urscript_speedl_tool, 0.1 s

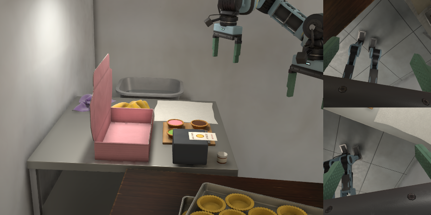R 255 300 1399, 0 100 0, -53 0 85, 110. L 433 333 1006, 0 100 0, -53 0 85, 110. Base. Camera 580, 1 35 94, 100 -3 0

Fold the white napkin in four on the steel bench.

speedl(in_tool([0.000, 0.000, 0.000, 0.00, 0.00, 0.00]), a=5) # right
rq_move(0) # right
speedl(in_tool([0.000, 0.000, 0.000, 0.00, 0.00, 0.00]), a=5) # left
rq_move(0) # left
set_base([0.144, -0.152, -0.32])
